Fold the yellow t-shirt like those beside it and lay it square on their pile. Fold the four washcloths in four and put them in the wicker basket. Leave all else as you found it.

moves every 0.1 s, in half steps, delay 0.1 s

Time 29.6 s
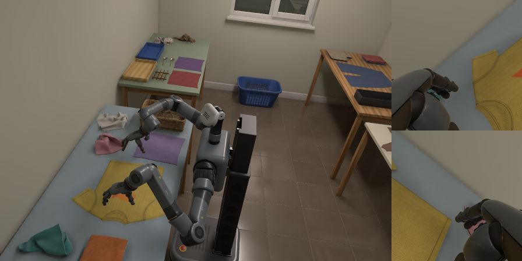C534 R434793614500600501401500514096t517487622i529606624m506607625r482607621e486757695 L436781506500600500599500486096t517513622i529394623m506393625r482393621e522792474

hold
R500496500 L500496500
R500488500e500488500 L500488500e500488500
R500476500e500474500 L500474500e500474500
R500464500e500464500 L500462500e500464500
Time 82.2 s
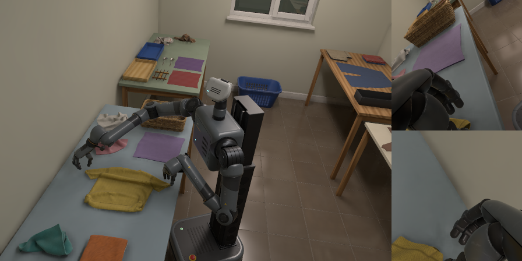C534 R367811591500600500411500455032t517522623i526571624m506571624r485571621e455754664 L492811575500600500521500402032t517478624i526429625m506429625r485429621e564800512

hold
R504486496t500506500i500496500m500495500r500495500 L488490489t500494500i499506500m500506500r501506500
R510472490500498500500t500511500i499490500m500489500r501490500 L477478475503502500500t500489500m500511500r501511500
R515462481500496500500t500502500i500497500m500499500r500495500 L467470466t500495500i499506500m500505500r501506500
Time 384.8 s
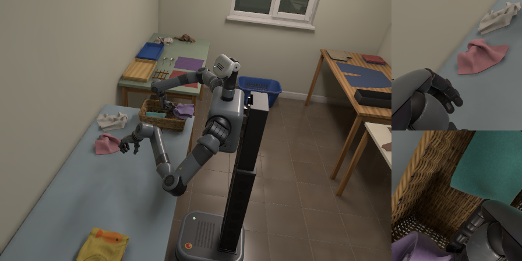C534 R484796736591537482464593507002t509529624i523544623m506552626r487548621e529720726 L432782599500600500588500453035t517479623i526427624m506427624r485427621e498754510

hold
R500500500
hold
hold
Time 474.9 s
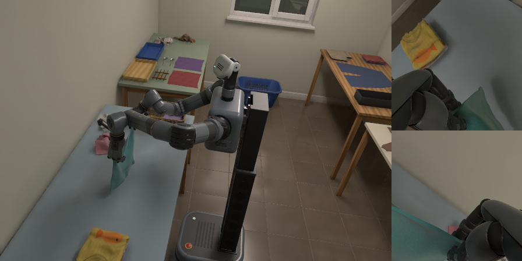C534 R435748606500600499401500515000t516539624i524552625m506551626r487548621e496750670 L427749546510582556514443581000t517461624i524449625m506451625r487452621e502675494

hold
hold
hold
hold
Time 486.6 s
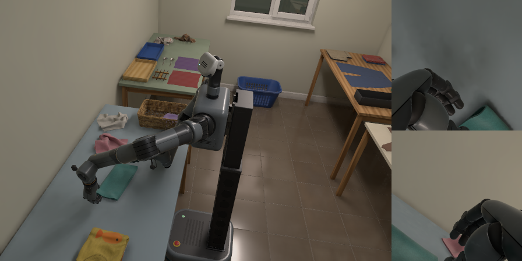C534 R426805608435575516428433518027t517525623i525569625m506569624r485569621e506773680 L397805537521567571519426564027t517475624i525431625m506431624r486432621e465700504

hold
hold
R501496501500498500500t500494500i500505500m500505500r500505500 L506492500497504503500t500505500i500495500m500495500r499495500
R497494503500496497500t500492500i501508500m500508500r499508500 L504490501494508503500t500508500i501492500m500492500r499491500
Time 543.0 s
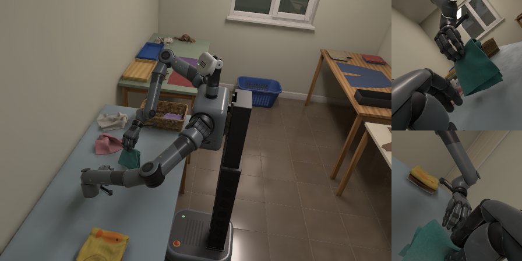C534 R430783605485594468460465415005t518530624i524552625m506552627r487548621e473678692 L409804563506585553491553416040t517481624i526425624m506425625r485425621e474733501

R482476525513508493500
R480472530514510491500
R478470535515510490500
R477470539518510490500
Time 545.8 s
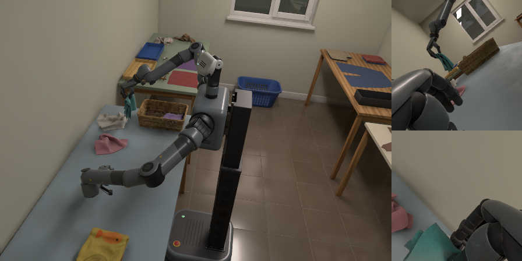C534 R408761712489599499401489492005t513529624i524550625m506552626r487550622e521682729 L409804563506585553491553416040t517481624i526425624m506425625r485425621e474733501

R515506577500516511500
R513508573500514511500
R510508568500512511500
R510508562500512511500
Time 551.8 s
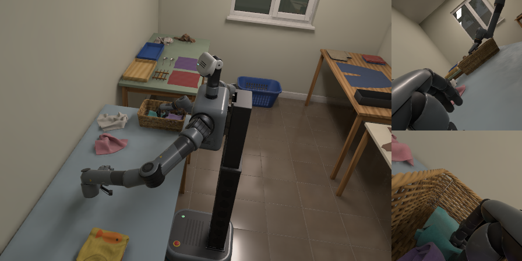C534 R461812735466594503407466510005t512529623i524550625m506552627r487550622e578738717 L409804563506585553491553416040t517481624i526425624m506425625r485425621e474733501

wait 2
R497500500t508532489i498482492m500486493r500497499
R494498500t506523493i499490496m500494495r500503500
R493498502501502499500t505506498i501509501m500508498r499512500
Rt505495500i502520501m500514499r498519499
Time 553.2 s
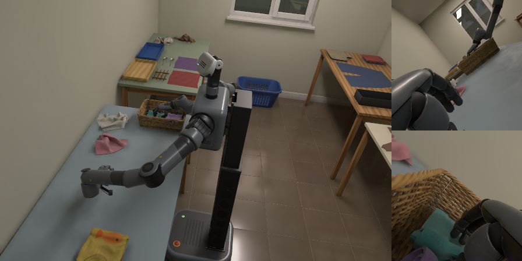C534 R458811735466594504407466511033t517522623i526571624m506571625r485571621e575737719 L409804563506585553491553416040t517481624i526425624m506425625r485425621e474733501

hold
hold
hold
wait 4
R500502500e503504497
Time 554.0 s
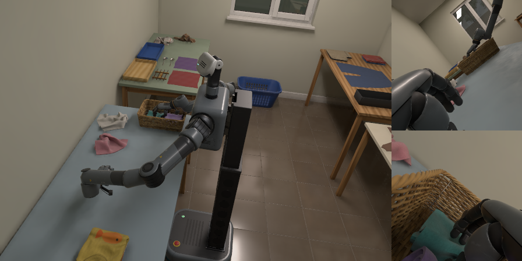C534 R457811735466594504407466511032t517522623i526571624m506571625r485571621e575737719 L409804563506585553491553416040t517481624i526425624m506425625r485425621e474733501

Re505506494
R501500499499500499500e508508491
Re508512488
hold
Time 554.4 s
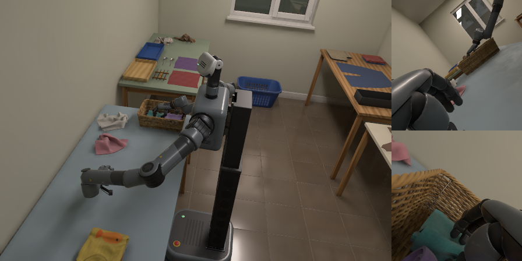C534 R457811735466594503407466511032t517523623i526571624m506571625r485571621e576739718 L409804563506585553491553416040t517481624i526425624m506425625r485425621e474733501

R501502499501500499500e507516487
Re508524480
Re508528477
Re508532474
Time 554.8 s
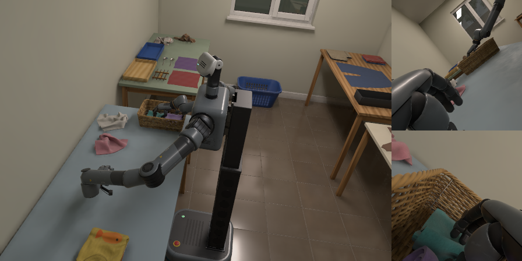C534 R457811735466594504407466511032t517523623i526571624m506571625r485571621e577743714 L409804563506585553491553416040t517481624i526425624m506425625r485425621e474732501

Re506540467
R500494500e505536469
R500482500500498494500e501514487
R500470500498498487500e497492509
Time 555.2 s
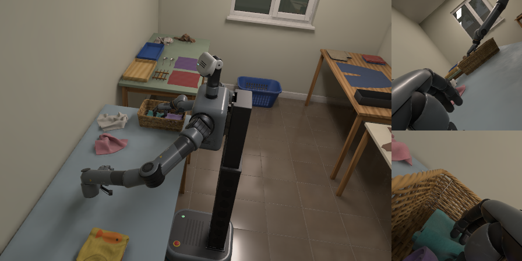C534 R457811735467594504406466511032t517523623i526571624m506571625r485571621e579749709 L409804563506585553491553416040t517481624i526425624m506425625r485425621e474733501

R499460499498500482500e494474524
R497456500497500480500
R497452503498500476500
R496450502496500472500
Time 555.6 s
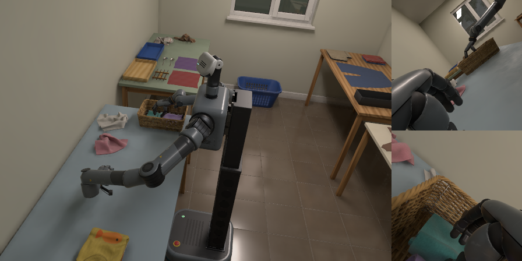C534 R457802735479598502403479511032t517523623i526571624m506571625r485571621e576742716 L409804563506585553491553416040t517481624i526425624m506425625r485425621e474733501

R493448502496500472500
R494452503498500470500
R494456503498500470500
R494460503496500472500
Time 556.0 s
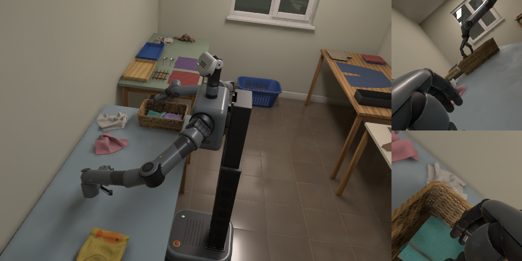C534 R457792736501600500401501511032t517523623i526571624m506571625r485571621e568731725 L409804563506585553491553416040t517481624i526425624m506425625r485425621e474733501

R493466504496500475500
R493470504498500476500
R496478504498500479500
R497484503498500484500
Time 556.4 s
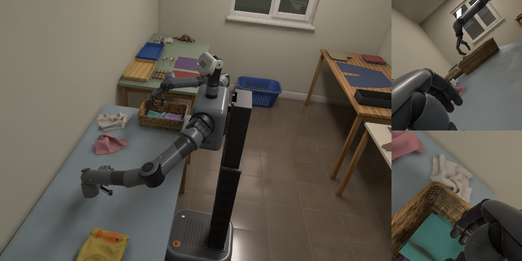C534 R456785736520598498403520511032t517523623i526571624m506571625r485571621e559723730 L409804563506585553491553416040t517481624i526425624m506425625r485425621e474732501

R499492501
hold
hold
hold
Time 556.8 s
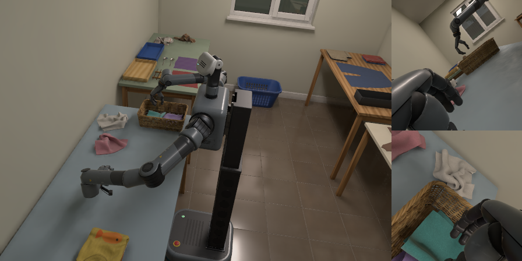C534 R456784737524597497404525511032t517523623i526571624m506571625r485571621e558722731 L409804563506585553491553416040t517481624i526425624m506425625r485425621e474732501

Rt508504501i501507501m500502500
Rt533519496i503527499m500515502r499507502
Rt549539483i505553487m500542501r498522502
Rt542555466i506558476m500569484r495551492
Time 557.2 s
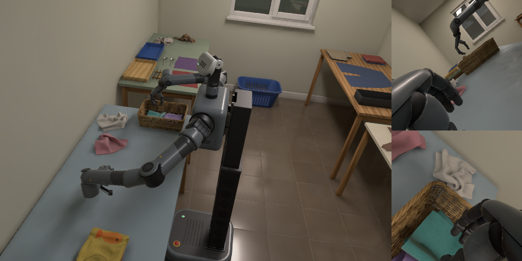C534 R456784737524597497404524511036t540533623i527589625m506581627r485576622e558722731 L409804563506585553491553416040t517481624i526425624m506425625r485425621e474733501

Rt512559457i505541475m500557480r494560478
Rt490543468r496542479
Rt492519485
Rt493505497i499496505m500499501
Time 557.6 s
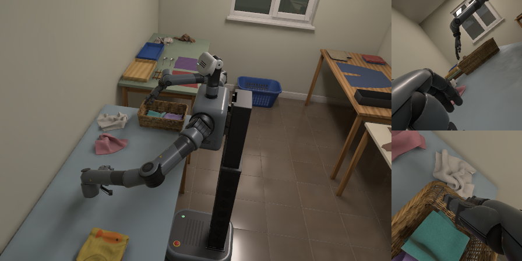C534 R456784737524597497404524511029t565597578i533640599m506646609r479638603e558722731 L409804563506585553491553416040t517481624i526425624m506425625r485425621e474733501

Rt497491507i497471522m500469516r501487509
Rt489478512i493438529m500425510r505444518
Rt477466510i492420517m500407472r508410491
Rt465457497i494439503m500436452r506421459
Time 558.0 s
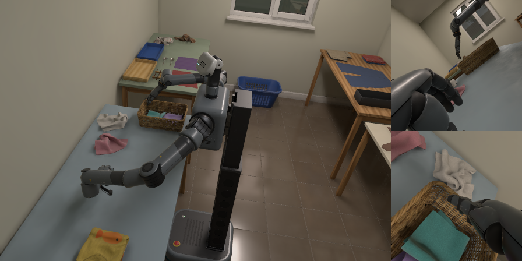C534 R456784737524597497404524511000t558588589i528597626m506588624r483600620e558722731 L409804563506585553491553416040t517481624i526425624m506425625r485425621e474733501

Rt470461490i497469497m500475459r502461449
Rt478468480m500498486
Rt482471474i499492497m500499495r500500491
Rt485473475r500500498
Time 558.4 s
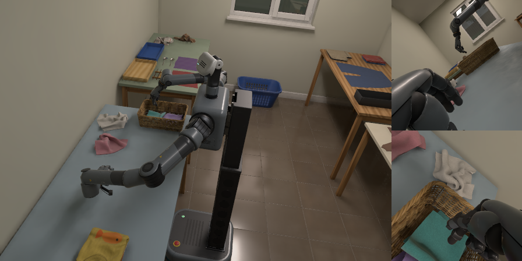C534 R456784737524597497404524511000t542572609i525560627m506545577r487541568e558722731 L409804563506585553491553416040t517481624i526425624m506425625r485425621e474733501

R513500493497502497500
R531500482494502495500i501509502
R546504472491504492500i502520508
R554508466490506490500t492479502i502523510
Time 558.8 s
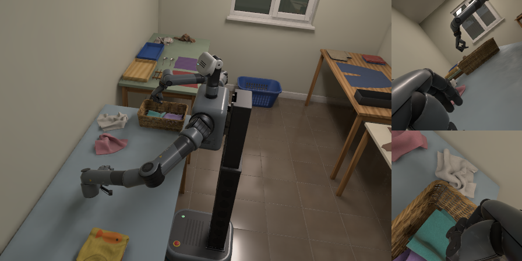C534 R461784734527596494404527511000t535563582i522524609m506544575r487541567e562723730 L409804563506585553491553416040t517481624i526425624m506425625r485425621e474733501

R557514463488506489500t492479504i502526512
R556520462487506488500t492479503i502528514
R550534465487506488500t492479505i502523512
R543548469488506489500t492479504i502525514
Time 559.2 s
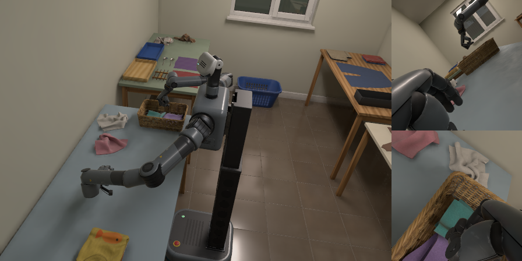C534 R473787726533593484407535513000t535561583i522519601m506544575r487541567e570725726 L409804563506585553491553416040t517481624i526425624m506425625r485425621e474733501

R533552474490504490500t492479506i502528516e511504494
R525546480493504493500i502531519e506502497
R515530487496502496500i502527518
R505514494t493482504i502529519
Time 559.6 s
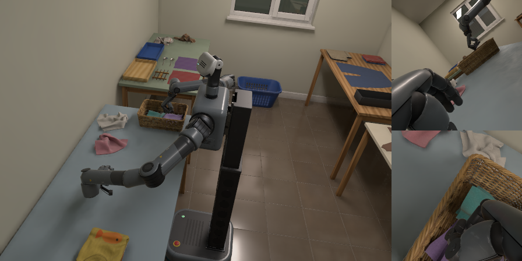C534 R480797720539589477410542513000t535561584i521518597m506544575r487541567e572726725 L409804563506585553491553416040t517481624i526425624m506425625r485425621e474733501

Rt492480503i502531520
Rt493482505
Rt493481504
R500502500t492480506
R501504499t493482504i502529519
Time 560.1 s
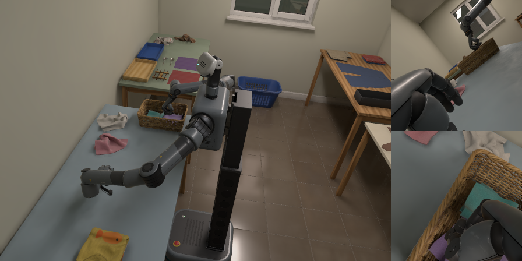C534 R480798720539589477410542513000t536561584i522518597m506544575r487541567e571726725 L409804563506585553491553416040t517481624i526425624m506425625r485425621e474733501

R501508499t491480504i502527518
R501510499t493482505i502524517
R500512500500502500500i502527519
R501514499t491480506i502524518
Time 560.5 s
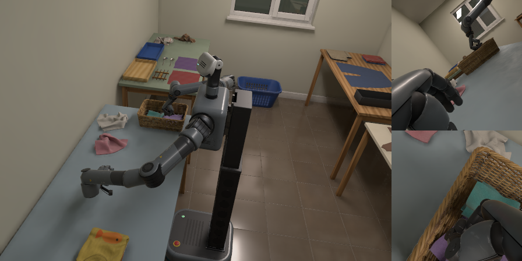C534 R480801720539589477410542513000t536561584i522518597m506544575r487541567e571727725 L409804563506585553491553416040t517481624i526425624m506425625r485425621e474733501

R500516497t493483504i502527518
R500516497t493482504i502524517
R501516499t493482505i502527518
R501518499t491480506i502524517
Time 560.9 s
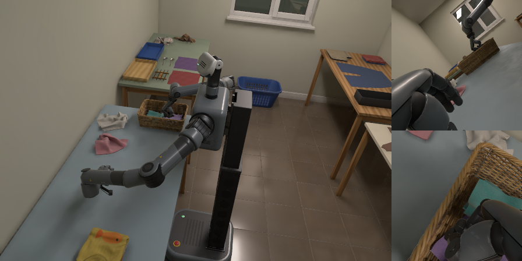C534 R480804719539589477410542513000t536561584i522519597m506544575r487541567e571728725 L409804563506585553491553416040t517481624i526425624m506425625r485425621e474733501

R501516499t493483504i502527518
R500514497t493482504i502524518
R500514497t492482505i502527519
R501514499t491480506i502524518
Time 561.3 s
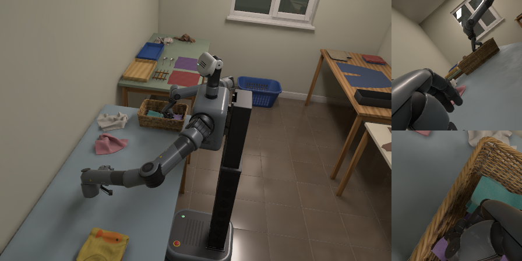C534 R480807719539589477410542513000t536561584i522519597m506544575r487541567e570729725 L409804563506585553491553416040t517481624i526425624m506425625r485425621e474733501

R501510499t493483504i502527518
R500508500t493482504i502524517
R500506500t492482505i502527518
Rt491480506i502524517
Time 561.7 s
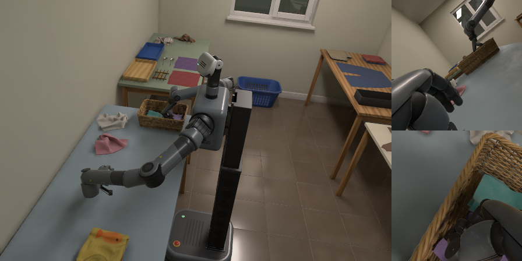C534 R480809718539589477410542513000t536561584i522519597m506544575r487541567e570730725 L409804563506585553491553416040t517481624i526425624m506425625r485425621e474733501

Rt491481504i502527518
Rt493482504i502524517
Rt493483504i502527519
Rt492482505i502525518
Rt491480506i502527518
Rt493483504i502524517
Rt492482505i502527519
R500486503t491481503i502525518
R499470504t493482504i502527518
R497454509t493483504i502524517
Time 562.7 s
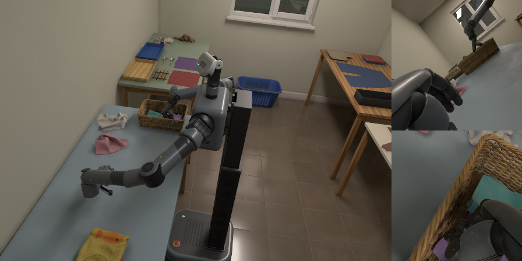C534 R480806719538589477410542514000t536560584i522519597m506544575r487541567e571729725 L409804563506585553491553416040t517481624i526425624m506425625r485425621e474733501

R496444510i502527518
R496444510t491481504i502525518
R497454509500498500500t493482506i502527519
R500470506t491480506i502525518
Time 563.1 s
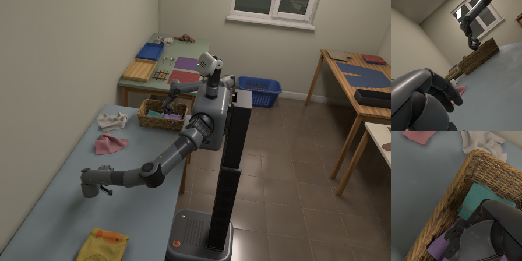C534 R479795721538590477410542513000t536560584i522519597m506544575r487541567e572726725 L409804563506585553491553416040t517481624i526425624m506425625r485425621e474733501

R500488503t492483504i502526518
Rt491481504i502524517
Rt493483504i502526518
Rt492483505
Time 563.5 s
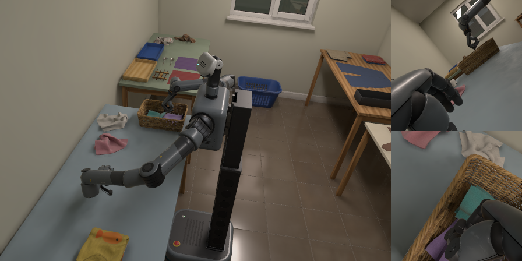C534 R479794722538589477410542513000t536560584i522519598m506544575r487541567e572725725 L409804563506585553491553416040t517481624i526425624m506425625r485425621e474733501

Rt493482509i502531520m500500502
Rt494480522i503543523m500501515r500498507
Rt493464540i506567524m500519538r500505531
Rt487438538i507583518m500550545r498537551
Rt485438517m500558530r495564543
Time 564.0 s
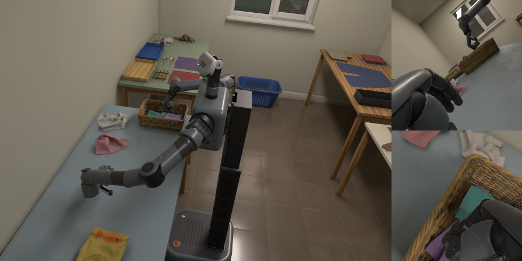C534 R479794722538589477410542513002t533541615i525567622m506552605r487540590e572725725 L409804563506585553491553416040t517481624i526425624m506425625r485425621e474733501

Rt489459499i503527496m500543510r495558519
Rt494480496i501509499r498528502
Rt497492498i501506500m500507500r499511498
Ri500500502
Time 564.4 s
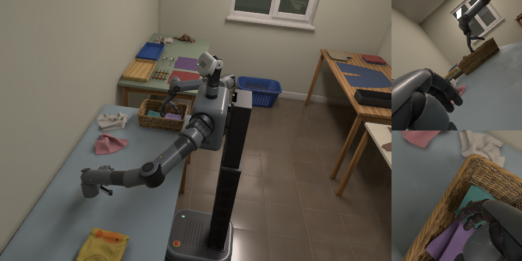C534 R479794722538589477410542513096t520488622i529608619m506605625r482602622e572725725 L409804563506585553491553416040t517481624i526425624m506425625r485425621e474733501

Rt499499500i500501502m500501500
Rt499500500i500499502
Ri500497502r500501500
hold
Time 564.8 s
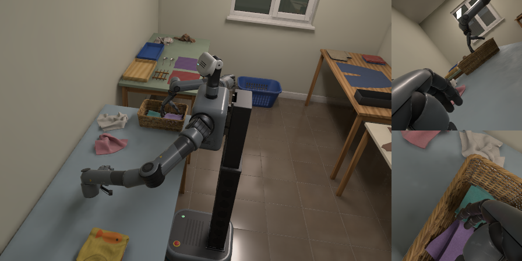C534 R479794722538589477410542513096t518487621i529609621m506607625r482606621e572725725 L409804563506585553491553416040t517481624i526425624m506425625r485425621e474733501

Rt499500500
hold
Ri500500501
hold
Ri500499501
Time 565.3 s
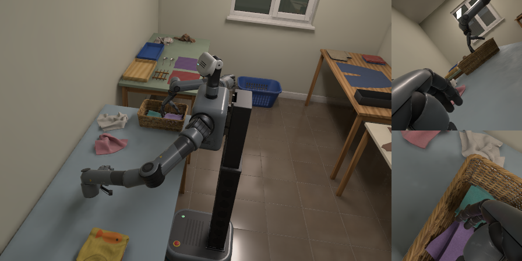C534 R479794722538589477410542513096t517487621i529607623m506607625r482607621e572725725 L409804563506585553491553416040t517481624i526425624m506425625r485425621e474733501

hold
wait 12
Rt500501501i500501500
Rt510503502i501505498m500502499
Rt541532500i502517492m500513497r500505498
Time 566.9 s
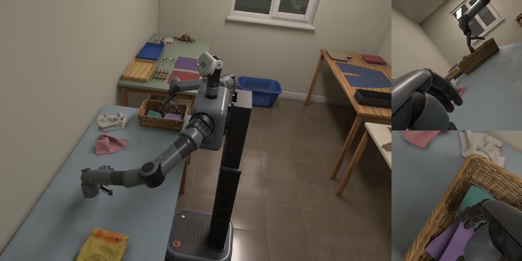C534 R479794722538589477410542513096t518487622i529607623m506607625r482607621e572725725 L409804563506585553491553416040t517481624i526425624m506425625r485425621e474733501

Rt558562485i503526484m500526492r499512495
Rt545585464i504532475m500536484r497527485
Rt502585454i502520482m500526485r497529481
Ri501508491m500514489r498517487
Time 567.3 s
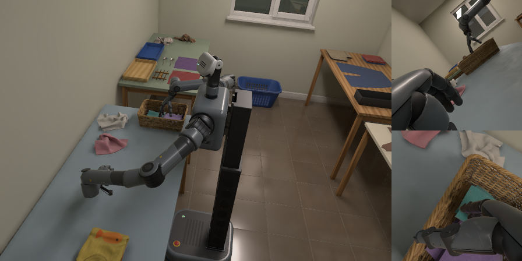C534 R479794722538589477410542513062t583561599i533637603m506641613r480628611e572725725 L409804563506585553491553416040t517481624i526425624m506425625r485425621e474733501

Ri500503496m500508492r499509491
Rt489506498i499495505m500501499
Rt495491507i496468524m500472517r501488509
Rt491476512i493435530m500419514r506441520
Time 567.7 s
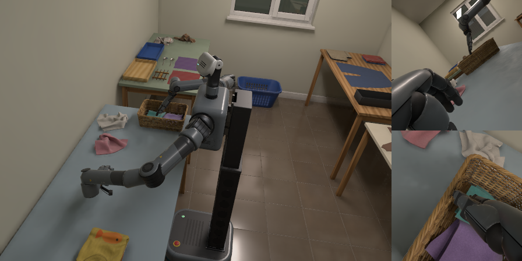C534 R479794722538589477410542513026t561600576i533638602m506648606r478642599e572725725 L409804563506585553491553416040t517481624i526425624m506425625r485425621e474733501

Rt481463510i492417516m500403475r508407493
Rt469456500i494442503m500432452r506420459
Rt474468495m500475460r502461450
Rt484483495i499492498m500496485
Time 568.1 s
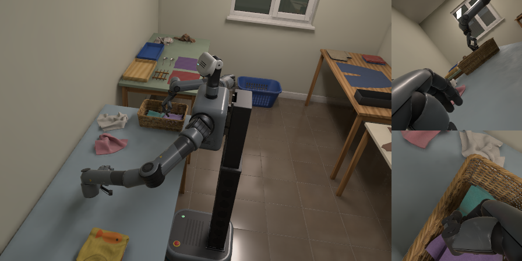C534 R479794722538589477410542513000t537557587i524552625m506546583r487543585e572725725 L409804563506585553491553416040t517481624i526425624m506425625r485425621e474733501

Ri500499500m500499496
Rt490496496i500504501
R501508499t491497495i500504501m500500499r500500499
R501518496t491497494
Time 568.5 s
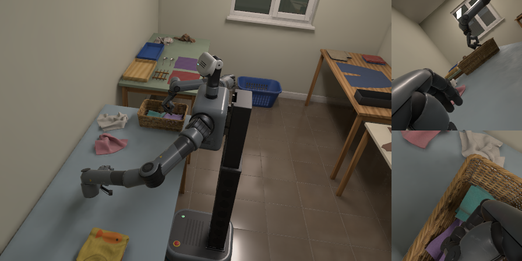C534 R479794722538589477410542513000t535548586i523538620m506544575r487540567e572726725 L409804563506585553491553416040t517481624i526425624m506425625r485425621e474733501

R503528494t491496496i501510504
R503532494t491497495i501511505
R504536493t496498497i500503502e496502502
R503538491500500500500t498499498
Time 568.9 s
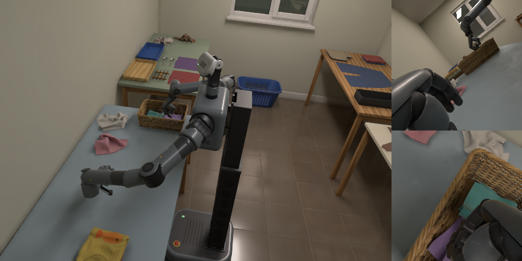C534 R480800720539589477410542513000t526544582i524548624m506544575r487540567e571727725 L409804563506585553491553416040t517481624i526425624m506425625r485425621e474733501

R504534493
R503526494
R501516496t500501499
Ri500499500
